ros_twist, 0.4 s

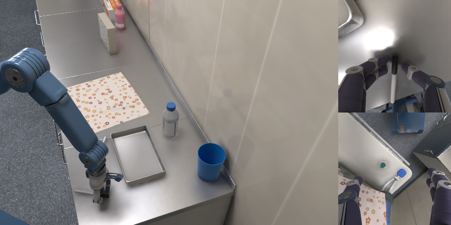R 546 -225 362, 0 0 -100, 0 100 0, 126, tips 0 -75 146, 12 74 147, -12 74 147. L 547 271 16, 0 0 -100, 26 -97 0, 27, tips 0 23 145, 12 -21 146, -12 -21 146. Camera 999 -217 1052, -27 66 -70, 91 41 3

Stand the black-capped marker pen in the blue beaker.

right_twist: {linear: {x: 0.000, y: 0.000, z: 0.000}, angular: {x: 0.00, y: 0.00, z: 0.00}}
right_gripper: {position: 0.126}
right_thumb: {thumb_x: 0.000, thumb_y: 0.000, thumb_z: 0.000}
right_index: {index_x: 0.000, index_y: 0.000, index_z: 0.000}
right_middle: {middle_x: 0.000, middle_y: 0.000, middle_z: 0.000}
left_twist: {linear: {x: 0.001, y: -0.001, z: 0.010}, angular: {x: 0.00, y: 0.00, z: 0.00}}
left_gripper: {position: 0.017}
left_thumb: {thumb_x: 0.000, thumb_y: -0.015, thumb_z: 0.001}
left_index: {index_x: 0.000, index_y: 0.013, index_z: 0.001}
left_middle: {middle_x: 0.000, middle_y: 0.013, middle_z: 0.000}
